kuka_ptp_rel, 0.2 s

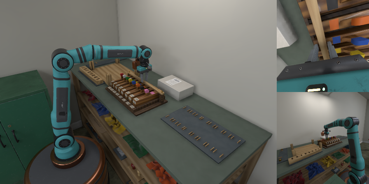R joints 62 6 91 0 82 -101, 371 -588 969, 0 0 -100, -63 78 0, 31. Base. Camera -887 -622 1610, 86 6 -51, 6 -100 -1

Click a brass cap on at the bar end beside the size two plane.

PTP_REL {A1 -1.78, A2 -0.86, A3 -2.33, A4 -0.06, A5 2.79, A6 3.55}
